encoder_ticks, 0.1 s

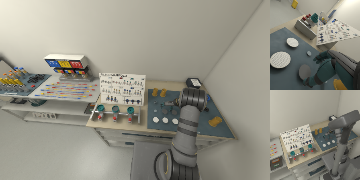R joints 7 45 -20 99 64 62 -136, 471 -56 858, 0 2 -100, 34 94 2, 60, tips 13 3 105, 18 76 106, 3 75 105. Torso joints 578. Base. Camera 19 167 1550, 68 8 -73, 11 -99 0
2123,2559,1819,3175,2774,2753,498,60,13,3,105,18,76,106,3,75,105,578,0,0,2048

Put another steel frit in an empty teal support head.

2126,2568,1821,3173,2778,2750,493,60,13,3,105,18,76,106,3,76,105,578,0,0,2048
